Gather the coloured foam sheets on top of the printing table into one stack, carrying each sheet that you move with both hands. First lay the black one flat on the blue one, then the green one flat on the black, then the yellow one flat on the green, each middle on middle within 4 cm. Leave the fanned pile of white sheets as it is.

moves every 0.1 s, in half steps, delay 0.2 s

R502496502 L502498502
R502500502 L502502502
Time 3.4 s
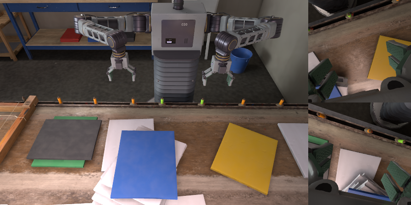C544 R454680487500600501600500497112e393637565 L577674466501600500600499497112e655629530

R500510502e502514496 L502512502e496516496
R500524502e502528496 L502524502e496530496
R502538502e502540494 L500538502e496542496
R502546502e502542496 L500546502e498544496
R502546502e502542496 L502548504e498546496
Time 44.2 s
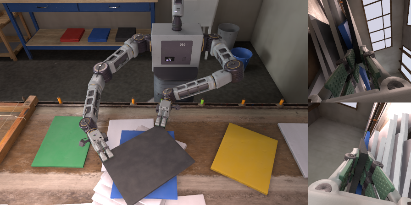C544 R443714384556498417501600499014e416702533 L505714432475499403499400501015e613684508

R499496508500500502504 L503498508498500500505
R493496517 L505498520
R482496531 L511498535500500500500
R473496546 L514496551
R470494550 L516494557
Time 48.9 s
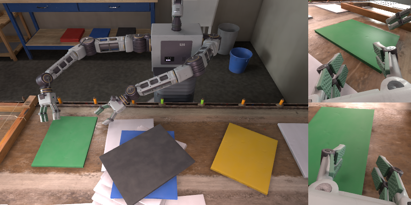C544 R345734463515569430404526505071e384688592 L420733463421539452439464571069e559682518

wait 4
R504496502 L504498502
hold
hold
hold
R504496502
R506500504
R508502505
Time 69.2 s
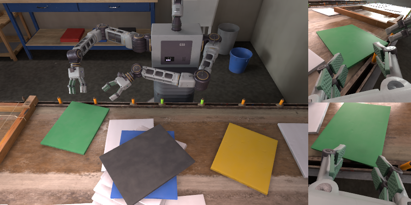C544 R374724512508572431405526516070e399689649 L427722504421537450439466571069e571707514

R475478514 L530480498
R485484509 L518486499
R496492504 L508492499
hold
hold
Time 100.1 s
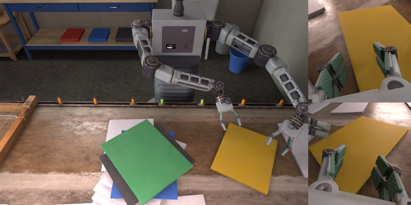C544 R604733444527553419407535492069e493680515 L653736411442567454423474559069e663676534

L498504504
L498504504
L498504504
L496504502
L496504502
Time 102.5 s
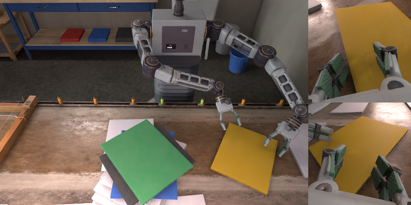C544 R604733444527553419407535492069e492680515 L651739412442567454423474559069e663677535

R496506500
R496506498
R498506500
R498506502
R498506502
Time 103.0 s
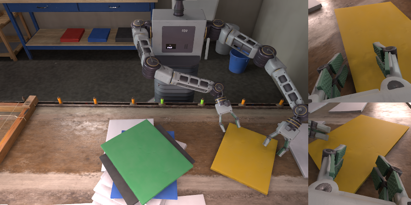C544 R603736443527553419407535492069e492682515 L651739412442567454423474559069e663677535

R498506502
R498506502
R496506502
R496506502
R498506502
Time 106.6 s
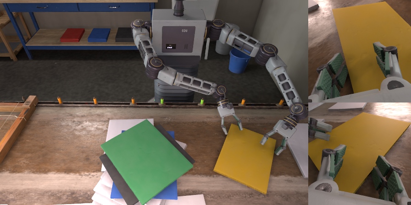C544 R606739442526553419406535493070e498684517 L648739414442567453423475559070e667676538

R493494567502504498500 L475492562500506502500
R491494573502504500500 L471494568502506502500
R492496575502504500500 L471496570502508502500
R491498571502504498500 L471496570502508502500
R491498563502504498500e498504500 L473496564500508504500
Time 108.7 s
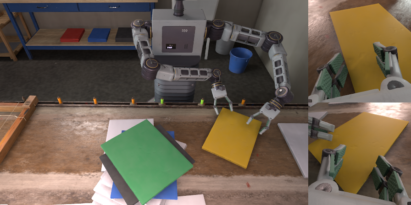C544 R602735477520556420406535502070e491684516 L638736446438567459429475566070e683670566

R501498564500502498500 L482498559502506502500
R499498564500502500500 L480500560502506502500
R499498564500502500500 L480500560502506502500
R500496560500504498500 L480500558502506502500
R502496550 L482500550
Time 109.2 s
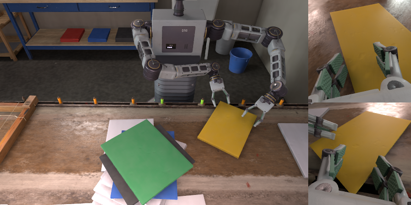C544 R601735493517557420406534504070e494687517 L635737460437567462432475569070e687668577

R501498542 L483500541502504502500
R499498534500500498500 L486500533502504502500
R496498530 L490500525502504504500
R492498527 L499500510
R486498523 L508498497
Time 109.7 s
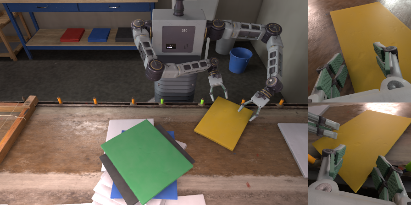C544 R601735505516558420406535506070e497689519 L633737470436567463434476571070e688666585

R482494521 L513494489
R479490520 L517490487
R483480519 L517478491
R487470519 L516466497
R491468517 L514466503
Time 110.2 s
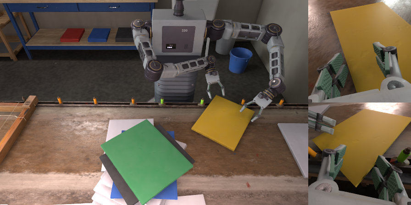C544 R597735510517557420407535506069e496690518 L636737469434567464435474571069e688666584

R493474513e504488498 L510474503
R496484506e506492500 L502484502
Re506498502
R498498502 L498496502
hold
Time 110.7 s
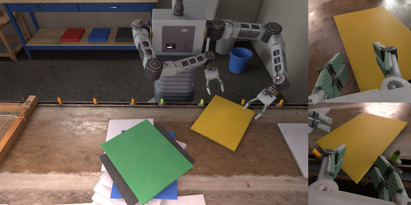C544 R596729514517557420407535506069e495687518 L639731468434567464435474571069e688665585

hold
hold
R498498502
hold
R498498504
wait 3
R500490494500500498500 L494488498500502504500
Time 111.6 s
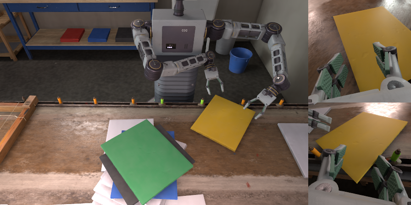C544 R596729514517557420407535506069e496688518 L639731468434567464435474571069e688665585

R499482484500498494500 L490476497501502512497
R496470470499496488500 L480466498502502524500
R491462459499492482497 L470462504501504534494
R484456447496488474500 L463462515499504544500
R474456444494486470495 L460462525498502550497
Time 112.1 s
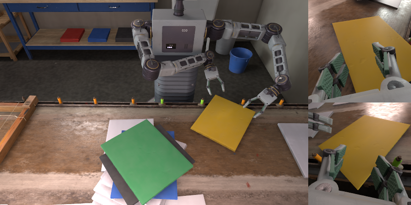C544 R596726511520556420408539505069e492687516 L637727468428561466438467572066e688665584

R464460447493486466500 L459464539496498552500
R456470453493484464500e386494499 L464464553496494552497
R451480458495484462500e384490507 L473462564496488552500
R445486456497484462496e377494517 L478458576498482550496e503486562
R441494456499482464500e380494527 L482456586504478548500
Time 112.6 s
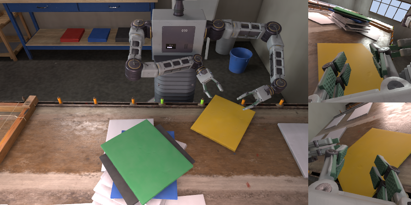C544 R587716495547542422425566490063e467684514 L626716477409518463460444572056e688665588

R438500454503482464500e384502537 L487454591507474546497
R436500449509482465500 L489468597515472543500
R436504445514480467496 L487482595523472538500
R435502441518480469500 L485506589529472536500
R435504439524480472500 L480530584535474534496
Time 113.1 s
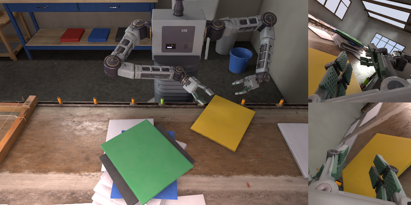C544 R571715482569526433453587484057e435684522 L623707499420486442471425559049e687658611

R439504438528480478500 L473554572538478531500
R444504442531478482496 L469570563538480529500
R448504446533480487500 L468584553538482527500
R450502452533480491500 L465592545538484525500e515524457
R455500459532482496500 L465590537534486522500e522526424
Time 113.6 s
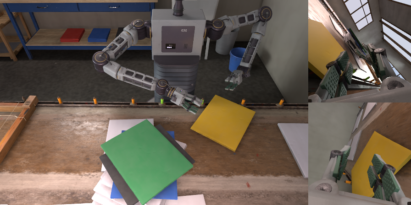C544 R555717466585523453475597501051e417683533 L617720519440488421487404525045e683653625

R461500467530484500500 L466582531530486520497e523530406
R470500478522488502500 L474564522523490514500e514532421
R479498488514494503500 L481542513515494509500e508522445
R488498497508496501500 L489520509506496506500e506514467
L494506506e503506488
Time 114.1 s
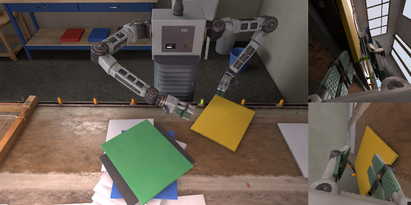C544 R545718456591530472476594523051e418665530 L609742526452500412504400498042e688659607

L498498502500500500500e502498498
hold
hold
L496496496
L491496491500500500496
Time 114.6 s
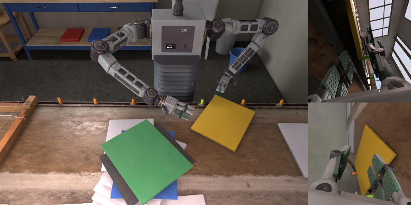C544 R544718456591531474475594525051e418663529 L608744527453501412506400496042e688661603

L487496483
L480498475500500500496
L478498472
L480498471500500498497
L484496473
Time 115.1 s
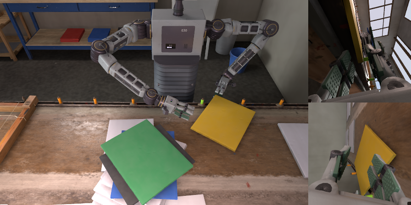C544 R544718456591531474475594525051e418663529 L606744523453501412506400496035e689664600

L484496475500500500491
L487496481
L491498491
L496498496
hold
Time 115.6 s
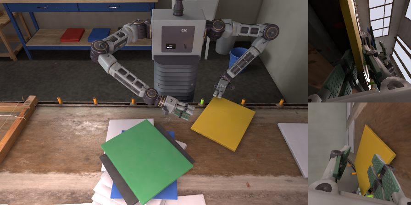C544 R544718456591531474475594525051e418663529 L601744515453501412506400496023e689667594

hold
L498496502500500500491
hold
hold
hold
L500498502500500500492
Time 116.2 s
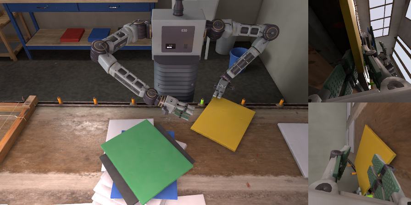C544 R544718456591531474475594525051e418663529 L601744515453501412506400496016e689668594

hold
L500498502
hold
L498498504502500504494
L498492504504500506494
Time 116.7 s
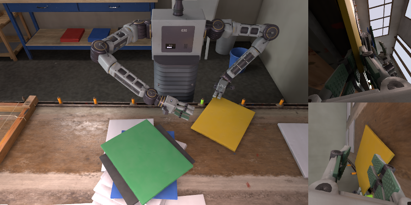C544 R544718456591531474475594525051e418663529 L601743515453501412504400497011e689668594

L500484504507500508500
L500472502509500511500
L502460500511502515500
L506450498513502517500
L512446495513504519500
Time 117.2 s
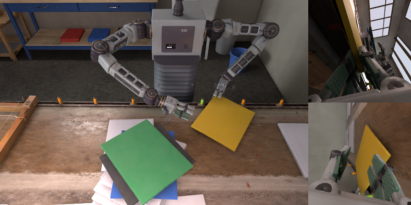C544 R544718456591531474475594525051e418663529 L602740515453502412508401494010e689665597

L521454490511504515500
R498498500 L529462484509506513500
L537470479507508512500
L540476477505508508500
L541482479504508506500
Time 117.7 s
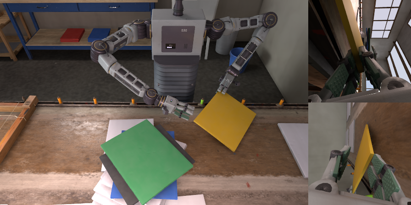C544 R544718456591531474475594525051e418663529 L606729512448505415522404481010e687655611

L537486481502508506500
L533490484502506504500
L529492484500504502500
L523494486500504502500
L513494491
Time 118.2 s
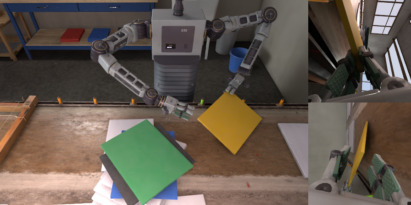C544 R544718456591531474475594525051e418663529 L616725507440505420525406475010e686649614

L506494498
hold
hold
hold
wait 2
L500498502
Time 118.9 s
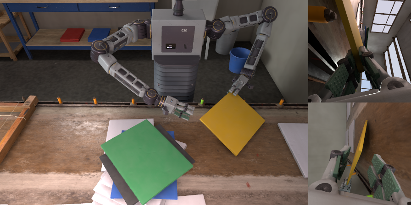C544 R544718456591531474475594525051e418663529 L620724504438505422525407474010e686649613

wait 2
R500498502500500500497
R512502497
R528506494502498500495
R545512489502496500500
R557516486500496500496
R557518486500496500500
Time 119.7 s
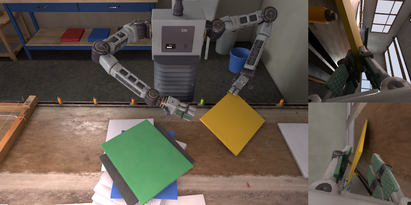C544 R546719455591531474475594525046e421664527 L620724504438505422525407474010e686649613

R551514488500498500494
R539510491
R530506494500502498489
R518504497
R508502501500500500500
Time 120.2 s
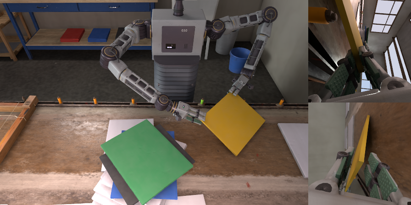C544 R562724451592532478474593525035e434668520 L620724504438505422525407475010e686649613

hold
hold
R498496502500500500488
hold
hold
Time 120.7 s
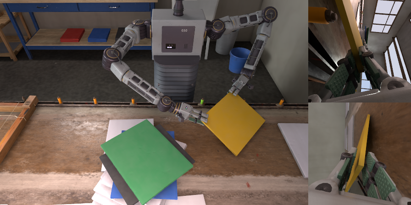C544 R564725450592531477474593525024e436669519 L620724504438505422525407474010e686649613

hold
R498496502500500500494
R498494502498500498500 L498494502498498498500
R496490502494500494495 L496492502496500494500
R494486506487500487495 L494484504489500489500
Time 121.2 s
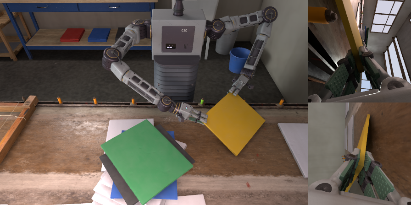C544 R564725450592532478474593525010e436669519 L620724504438505421525407475010e686649613

R492480507481500481495 L492478507483500481500
R490474507476500476500 L492472507476500478500
R486468505474502474500 L490468503474500478500
R478462502476504478500 L486460495476502480500
R468454496481506481500 L479452486481504483500
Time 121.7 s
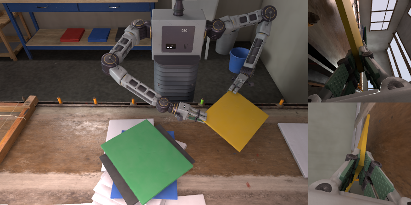C544 R563721451595517475486598513010e431683524 L619721505439503421513402486010e685648616

R453446491485508487500 L470444476487506489500
R441440490489510491500 L464438469489510493500
R431438487492512495500 L455438461492512495500
R423442484494512496500 L451440456496512496500
R418444482496514498500 L446444450496512498500
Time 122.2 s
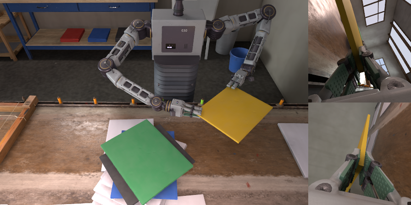C544 R556711450595499468500600500010e423694533 L614710501435500424499400500010e685648617

R414448480496514500500 L444450444496514500500
R410460481498514500500 L439460440498514500500
R406474479498516500500 L435470435498516500500
R402486479498516500500 L431484431498516500500
R402494477498516500500 L430492427498516502500
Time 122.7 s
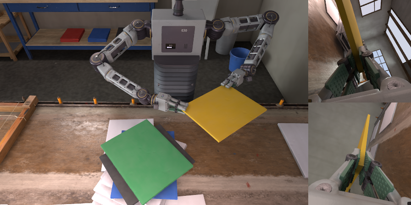C544 R535697445589496456502600496010e411689542 L599696487426500433497400504010e688655603

R402496477498518500500 L430494425498516502500
R404496479498516500500 L428494423498514502500
R404496479498516500500 L428494423500514500500
R410498479498516500500 L430494423500512500500
R412498478498516500500e484492523 L430496423500512500500e452520389
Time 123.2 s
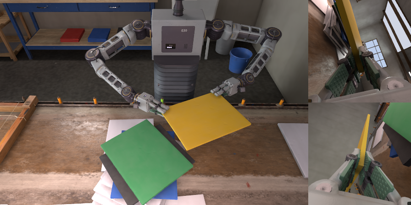C544 R507695437579496439502600495010e401689553 L578694466414499449498400505010e686671575

R414498478498516502500e486490521 L430496423500512500500
R414496478498514502500 L428496423500512500500
R418498478498514502500 L430498423500510500500
R420498480498514502500 L430498423498510500500
R422498480498514502500 L430498423498510500500
